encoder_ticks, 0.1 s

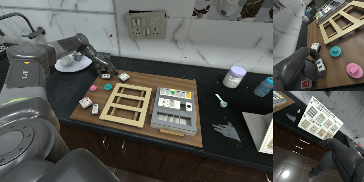R joints -32 69 68 120 90 -89 -2, 307 -463 226, 0 0 -100, 97 24 0, 96, tips 15 -12 123, 21 106 124, 4 106 125, -13 107 122, -28 104 102. L joints 87 72 -104 47 141 -72 -91, 442 583 47, 0 0 -100, -59 81 0, 43, tips 15 -18 124, 24 -75 125, 6 -75 125, -10 -40 63, -21 -39 57. Torso joints 311. Base. Head 38 44. Camera 68 51 544, 54 44 -72, 61 -79 -2
1679,2828,2824,3411,3077,1033,2030,96,15,-12,123,21,106,124,4,106,125,-13,107,122,-28,104,102,3035,2863,859,2580,3648,1226,1008,43,15,-18,124,24,-75,125,6,-75,125,-10,-40,63,-21,-39,57,311,0,0,2048,2480,2553

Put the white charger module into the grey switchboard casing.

1679,2827,2824,3411,3077,1033,2030,96,15,-12,123,21,106,124,4,106,125,-13,107,122,-28,104,102,3075,2890,864,2642,3608,1236,1070,28,17,-40,119,23,-63,123,6,-62,122,-10,-40,61,-21,-40,55,311,0,0,2048,2479,2553
